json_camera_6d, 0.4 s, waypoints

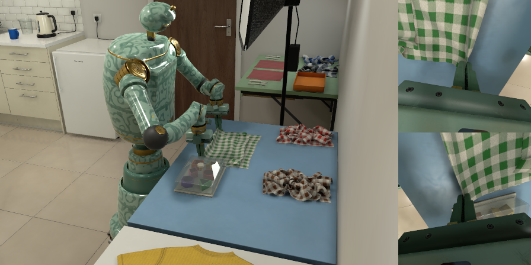R 10 103 1712, 9 91 40, 95 5 -32, 2. L 102 -29 1983, 10 91 39, -94 -3 33, 3. Base. Camera 1638, -2 -90 -43
{"right": {"position": [0.010, 0.103, 1.712], "rotation": [0.308, -0.410, 0.858, 0.947, 0.045, -0.318], "gripper": 0.002}, "left": {"position": [0.102, -0.029, 1.983], "rotation": [-0.317, 0.405, -0.858, -0.943, -0.035, 0.332], "gripper": 0.003}, "base": [0.000, 0.000, 0.000]}

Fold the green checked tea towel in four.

{"right": {"position": [0.025, 0.049, 1.686], "rotation": [0.310, -0.407, 0.859, 0.940, -0.008, -0.342], "gripper": 0.001}, "left": {"position": [0.120, -0.082, 1.958], "rotation": [-0.316, 0.407, -0.857, -0.936, 0.015, 0.352], "gripper": 0.002}, "base": [0.000, 0.000, 0.000]}
